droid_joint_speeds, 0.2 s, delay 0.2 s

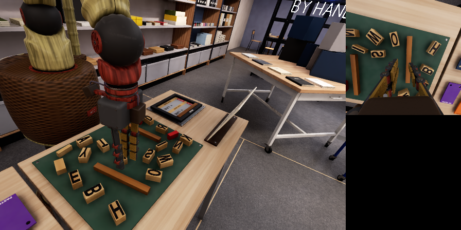R joints 29 25 27 86 0 43 -29, 565 -294 73, 0 1 -100, -1 -100 -1, 29. Torso joints 251. Base. Camera 745 -567 411, -21 82 -53, 94 32 12

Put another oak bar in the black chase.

[0.00, 0.00, 0.00, 0.00, -0.01, 0.02, 0.01, 0.78, 0.000, 0.000, 0.000, 0.00]
